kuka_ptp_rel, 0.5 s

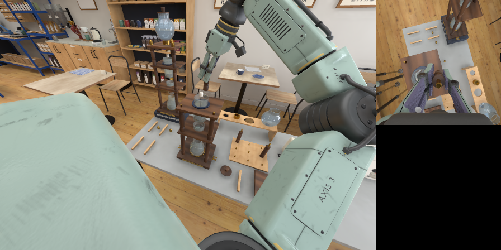R joints 5 116 -62 76 117 -102 -15, 600 381 435, -6 34 -94, 98 18 1, 20. Torso joints 618. Base. Head 48 42. Camera 212 62 615, 50 55 -67, 74 -67 0

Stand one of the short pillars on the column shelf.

PTP_REL {A1 0.84, A2 -2.73, A3 -0.67, A4 3.80, A5 -1.36, A6 1.70, A7 1.19}
GRIP(14.5)
